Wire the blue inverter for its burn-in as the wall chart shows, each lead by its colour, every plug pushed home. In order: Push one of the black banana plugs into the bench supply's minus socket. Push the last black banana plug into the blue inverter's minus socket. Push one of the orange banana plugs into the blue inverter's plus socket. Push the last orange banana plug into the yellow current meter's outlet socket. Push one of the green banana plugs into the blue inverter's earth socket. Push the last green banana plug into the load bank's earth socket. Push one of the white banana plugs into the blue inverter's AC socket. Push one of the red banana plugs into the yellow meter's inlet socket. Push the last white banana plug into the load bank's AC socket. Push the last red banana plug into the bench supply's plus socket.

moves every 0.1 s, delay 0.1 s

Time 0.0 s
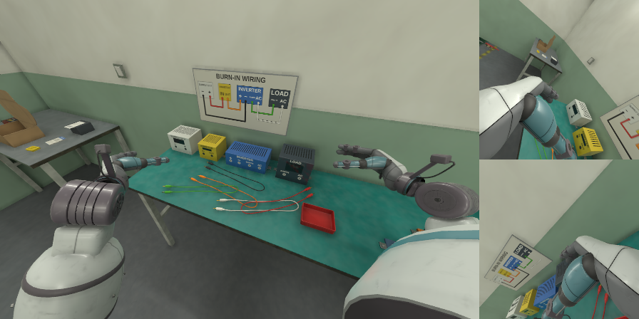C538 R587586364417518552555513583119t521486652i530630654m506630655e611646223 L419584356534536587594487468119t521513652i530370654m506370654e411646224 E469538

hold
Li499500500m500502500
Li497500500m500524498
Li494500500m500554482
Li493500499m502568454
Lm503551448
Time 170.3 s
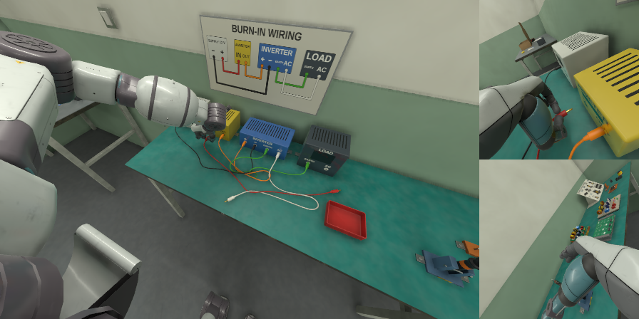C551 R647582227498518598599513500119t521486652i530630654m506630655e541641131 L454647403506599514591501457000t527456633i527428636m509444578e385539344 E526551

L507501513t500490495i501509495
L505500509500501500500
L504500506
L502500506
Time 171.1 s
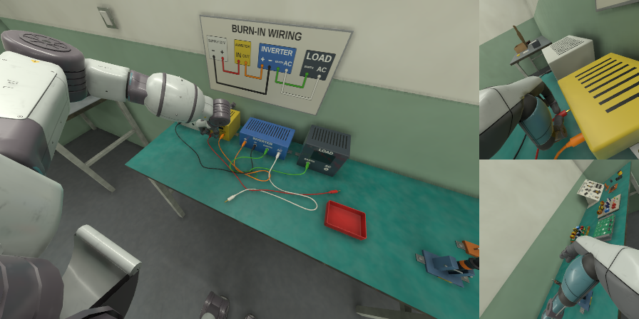C551 R648582227498518598599513500119t521486652i530630654m506630655e541641131 L458647410505599513589501455000t527456633i527428636m509444578e390539347 E526551

L501500502
hold
hold
Lt500488494i502511494
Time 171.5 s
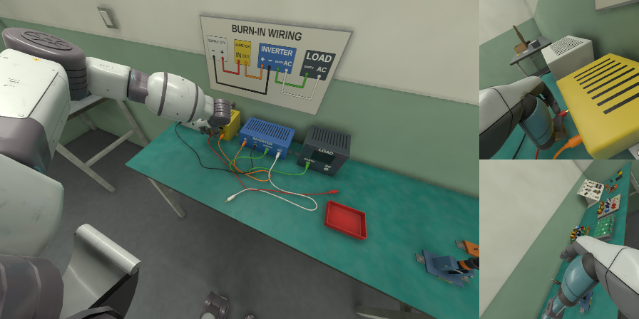C551 R648582227498518598599513500119t521486652i530630654m506630655e541641131 L458647411505599513589501455000t527456633i527428636m509444578e391538348 E526551

Lt501484492i503514492
L501500502t501482490i503516490
L502500504t502480489i504518489
L504500505t502478487i504520487
L505500505
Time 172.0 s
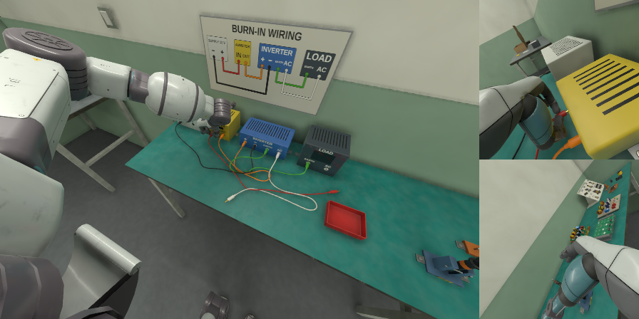C551 R648582227498518598599513500119t521486652i530630654m506630655e541641131 L459647411505599513589501455000t527456633i527428636m509444578e392538348 E526551

L505500505
L505500505t502479487
L506500505
L506500505
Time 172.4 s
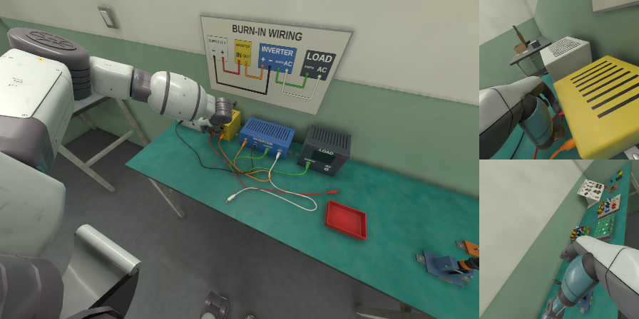C551 R648582227498518598599513500119t521486652i530630654m506630655e542641131 L460647413505599513590501455000t525454633i528427637m509444578e393539349 E526551

L507500505
L507501504
hold
hold
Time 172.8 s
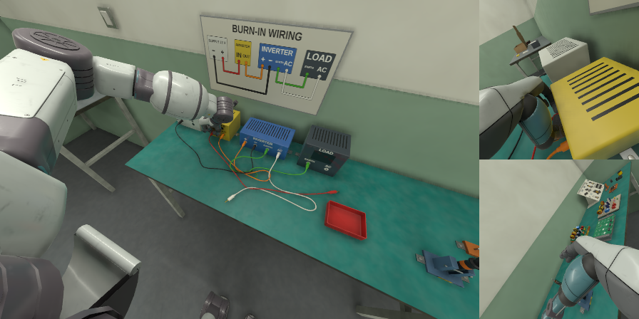C551 R648582227498518598599513500119t521486652i530630654m506630655e542641131 L461647414505599513590501456000t525453632i528426637m509444578e395539349 E526551

hold
Lt504481489i503523485
L505500502
L504500503
L503499503
L501499501
L500500499t503485492i502517489
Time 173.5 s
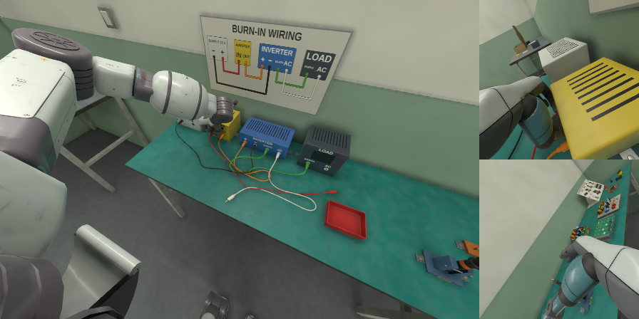C551 R648582227498518598599513500119t521486652i530630654m506630655e542641132 L460647415506599513590501456000t525453633i528427637m509444578e395539349 E526551

Lt501495498i500506497
L501500498t500500499i501500500
Lt500501500i501499500
Li501499500
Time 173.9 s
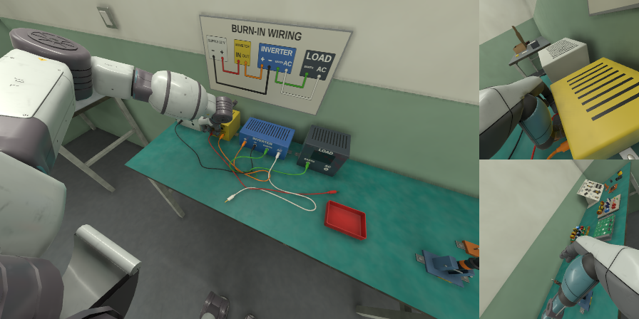C551 R648582227497518598599513500119t521486652i530630654m506630655e541641131 L460647414506599513589501455000t525454633i527426637m509444578e394539349 E526551

Lt500502500i500499500
Lt500504500i500497500
Li500496500
hold
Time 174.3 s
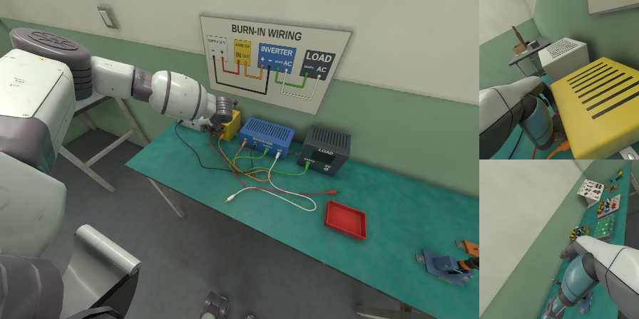C551 R648582227498518598599513500119t521486652i530630654m506630655e541641131 L460647414506599513589501455002t525456633i527423637m509444578e394539349 E526551

Li500499499m500501504
Lt499501501i499502499m500501507
Li499502499m500500507
L499499500i499502499m500500508
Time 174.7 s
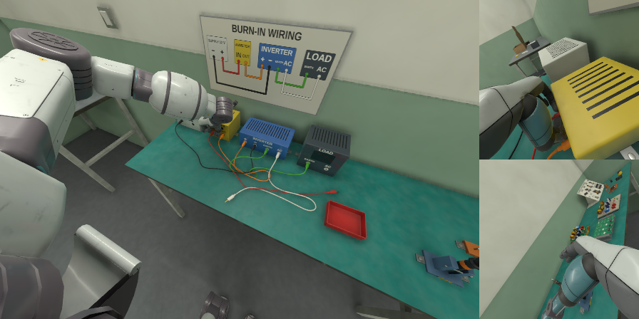C551 R648582227498518598599513500119t521486652i530630654m506630655e541641131 L460647414506599513589501455004t524459633i527422636m509445583e394539349 E526551

L499493499t500501500m500500507
L498487496500499500500m500501506
L496483491500495500500m500500504
L493483485500489500500
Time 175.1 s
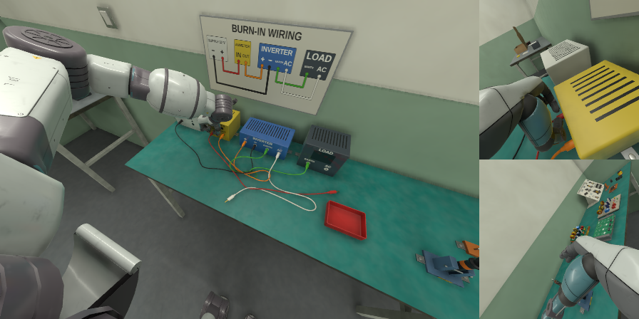C551 R647582227497518598599513500119t521486652i530630654m506630655e541641131 L460644413505599513590501456005t524459633i526423636m509446591e392538348 E526551

L494485478500482500500
L497488473500475500500t500501500i500499500e506497503
L504492469500471500500e514500507
L510495467499468500500e519504509
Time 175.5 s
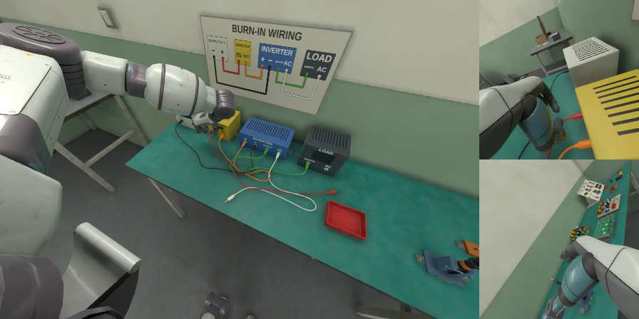C551 R648582227498518598599513500119t521486652i530630654m506630655e541640131 L458638403502599515599500483005t524460633i526423636m509445593e391536347 E526551

L515497466499467500500e522508510
L517499467499467501500e521509509
L518501467499467501500e519511508
L519501467499467500500e518508507
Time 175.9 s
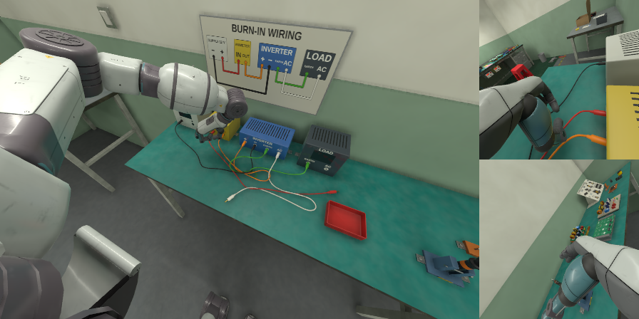C551 R647582227498518598599513500119t521486652i530630654m506630655e541641131 L463636389495599515596500529006t524460633i526422636m509445593e398538351 E526551

L519501467499467500500e519498507
L519500468499467500500e514496505
L519500468499467500500e508502503
L519501468499467500500e503508501
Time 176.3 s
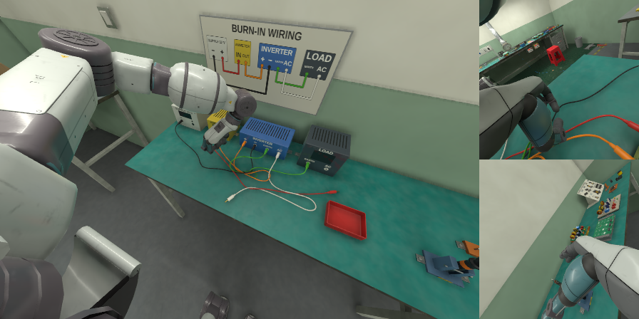C551 R647582227498518598599513500119t521486652i530630654m506630655e541641131 L470636377490599512576500565006t524460633i526422636m509445593e405539353 E526551

L519500468499467500500e497508499
L518500468499467499500e493507497
L518501467499467499500e489507496
L519500468500467499500e485510494
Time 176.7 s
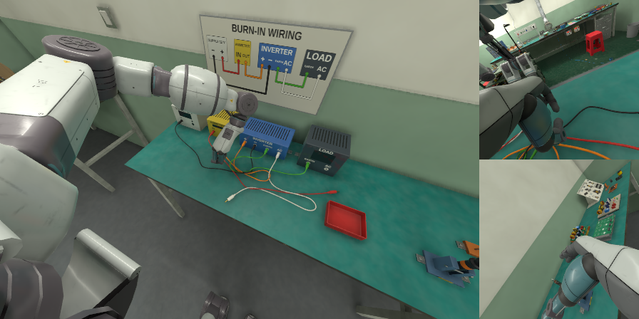C551 R647582227497518598599513500119t521486652i530630654m506630655e541641131 L478636362484599506533500594006t524460633i526422636m509445593e404542353 E526551

L518503467499467500500e481514492
L517502468499466499500e479510491
L516505469499466499500
L516509469499467499500
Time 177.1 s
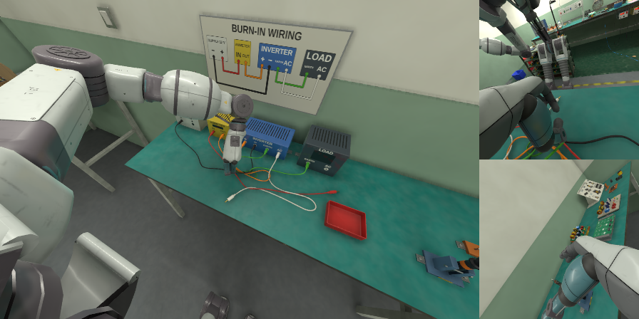C551 R647582227497518598599513500119t521486652i530630654m506630655e541640131 L486637348483598498486499599006t524460633i526422636m509445593e398545350 E526551

L515513470500467499500
L513516471500468499500
L511517476499471498500
L509517481499476498500
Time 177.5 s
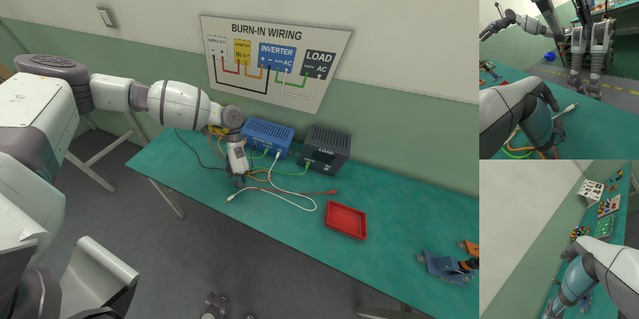C551 R647581227497518598599513500119t521486652i530630654m506630655e541640131 L492642336484598491444499583006t524460633i526422636m509445593e389548346 E526551

L507518483500485499500e491505494
L506516485500493499500e500504499
L505511490
L502507494
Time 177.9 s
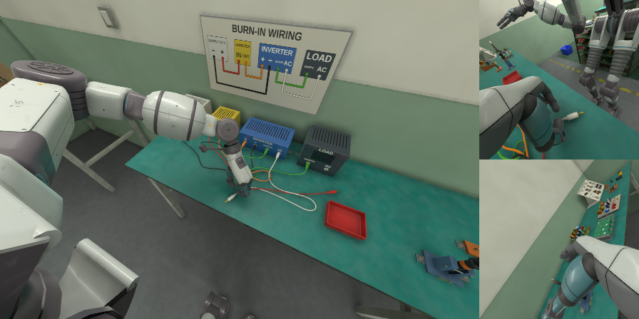C551 R647582227498518598599513500119t521486652i530630654m506630655e541640131 L495649329487598488430499571006t524460633i526422636m509445593e386551344 E526551

hold
hold
hold
hold
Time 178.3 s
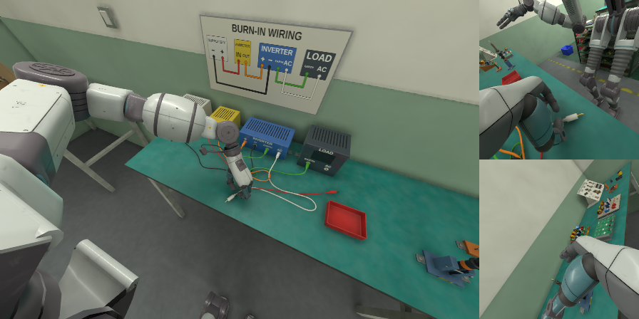C551 R647582227498518598599513500119t521486652i530630654m506630655e541640131 L495650328488599488430500571006t524460633i526422636m509445593e386552344 E526551

hold
L496502498501500499500
L492504495502500498500
L489507493502499497500
L490509493502499496500
L492511495502500497500
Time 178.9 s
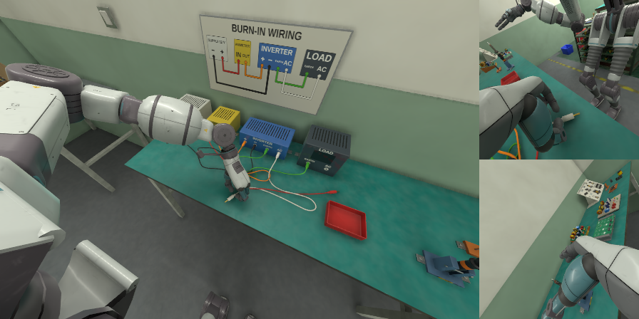C551 R647582227497518598599513500119t521486652i530630654m506630655e541640131 L493651327490599490429500571006t524460633i526422636m509445593e382552341 E526551

L496510497
L499507500
L500505501
hold
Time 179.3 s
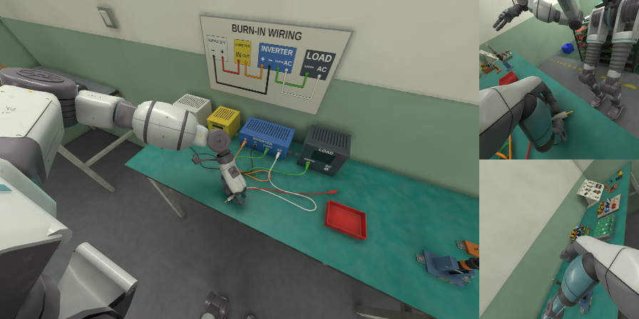C551 R647581227498518598599513500119t521486652i530630654m506630655e541640131 L491655325493599492429501571006t524460633i526422636m509445593e379554340 E526551

hold
hold
Lt500496500i500504500
Lt500495500i500506500
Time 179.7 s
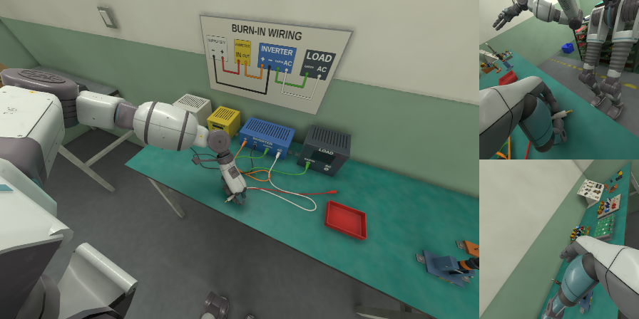C551 R647581227497518598599513500119t521486652i530630654m506630655e541640131 L491656326493599492429501571006t524460633i526422636m509445593e380554340 E526551

Lt500495500i501506500
Lt500497500i501506500
Lt501498499i501504498
Lt502490494i502511493m500500497
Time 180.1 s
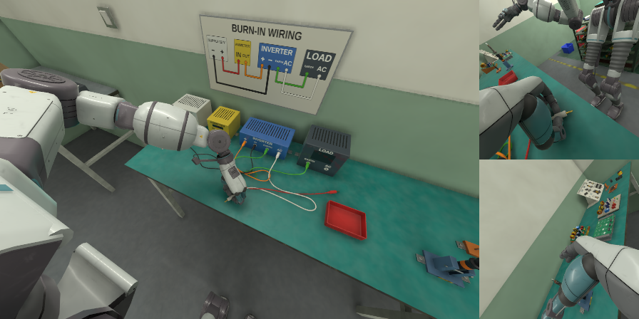C551 R647582227497518598599513500119t521486652i530630654m506630655e541640131 L491656326493599492429501571000t524456634i527428637m509445593e380554340 E526551

Lt503482489i504517488m500501496
Lt503480488i504519488
Lt502479489i504520488m500500496
Lm500500496
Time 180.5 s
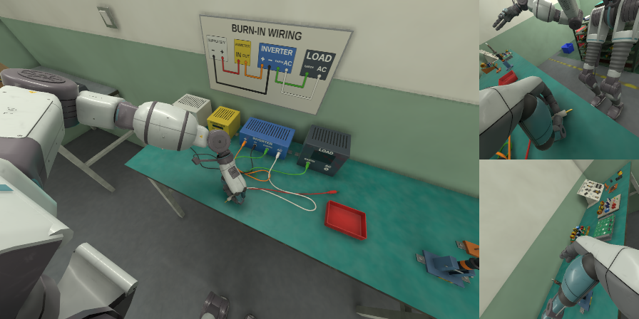C551 R647582227497518598599513500119t521486652i530630654m506630655e541640131 L491656326493599492429501571000t525455632i527429635m509446589e380554340 E526551

Lm500500496
Lt503480489i504521487m500500496
L500497500
L500493500m500500496
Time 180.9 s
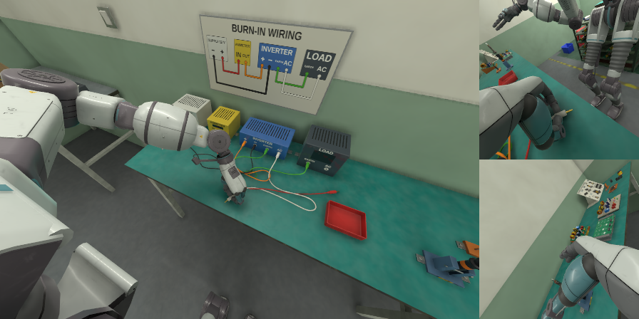C551 R647582227497518598599513500119t521486652i530630654m506630655e541640131 L491656326493599492429501571000t524454633i527429636m509446584e380554340 E526551

L502487500500502500500
L504482500500506500500m500500497
L508479501500512501500
L513478501499518501500m500499498
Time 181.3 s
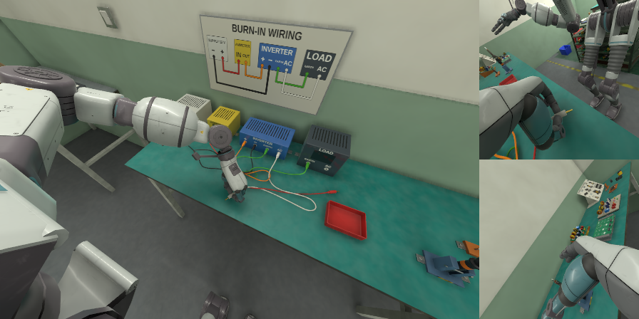C551 R647581227498518598599513500119t521486652i530630654m506630655e542640131 L492650326493599493434501575000t524454633i527429636m509446580e380552340 E526551

L520478501499523501500e538492522
L526479502500526501500e550491526
L531484502500528502500
L534490502500529502500
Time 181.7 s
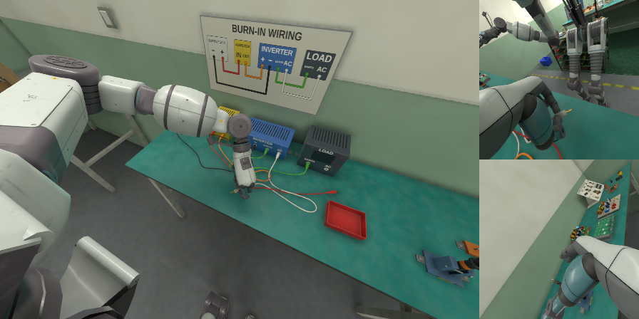C551 R647582227498518598599513500119t521486652i530630654m506630655e541640131 L500641327490599495462500593000t524454633i527429636m509445579e394549348 E526551

L536493501500529502500
L537496502500529501500
L537498502500529501500
L537500502500529502500
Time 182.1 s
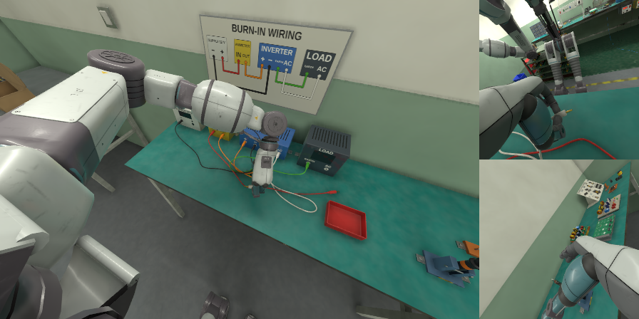C551 R647582227498518598599513500119t521486652i530630654m506630655e541640131 L515638328487599500503501600000t524454633i527429636m509445579e420550357 E526551

L537500501501529502500e568496506
L537500501501529501500
L536500502502529501500
L535501502501528501500
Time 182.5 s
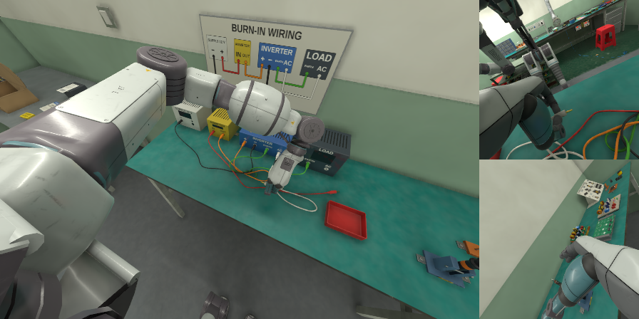C551 R647581227498518598599513500119t521486652i530630654m506630655e541640131 L530638329487599505544501590000t524454633i527429636m509445579e447549360 E526551

L535501502501528501500
L536501502502529500500
L536500502502529500500
L535500501502529500500
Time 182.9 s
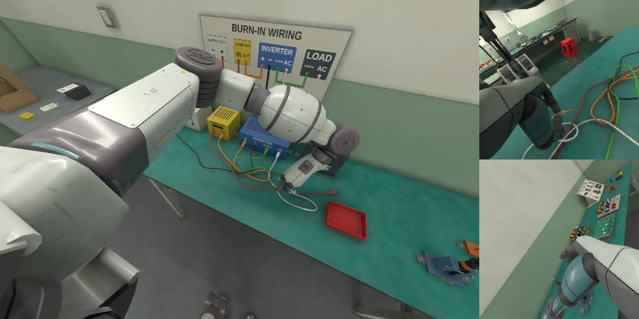C551 R647581227498518598599513500119t521486652i530630654m506630655e542640131 L545638330490599511576501565000t524454633i527429636m509445579e471549357 E526551

L535500501502529500500e546491485
L535501502502529500500
L535501503502529500500
L534504502502529500500
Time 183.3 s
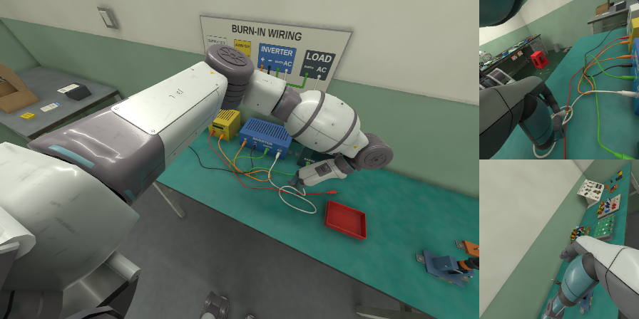C551 R648582227498518598599513500119t521486652i530630654m506630655e541641131 L560639331495599515596501528000t524454633i527429636m509445579e490546352 E526551

L535504503502528499500
L534507503502528499500
L531509503502527499500
L526509502501523499500e514506492
